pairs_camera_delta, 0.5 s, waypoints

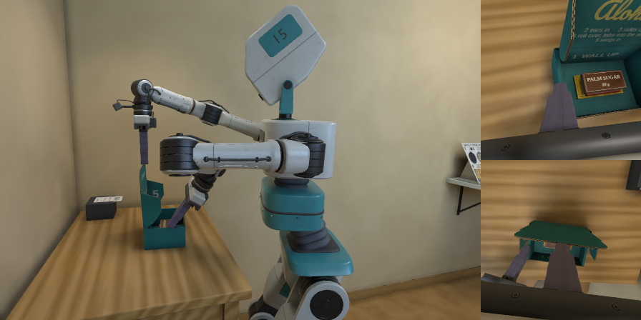R -350 4 1031, -2 99 16, -22 -16 96, 0. L -238 222 979, -60 78 19, -20 -38 91, 0. Base. Camera 468, 2 -99 -16

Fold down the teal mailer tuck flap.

R: position x=+6 y=+13 z=+4 rotation rx=-0.3 ry=-0.3 rz=+1.2 | L: position x=+0 y=+17 z=+2 rotation rx=-0.7 ry=+0.3 rz=-1.7 | base forward=+0 left=+0 turn_left=+0.0
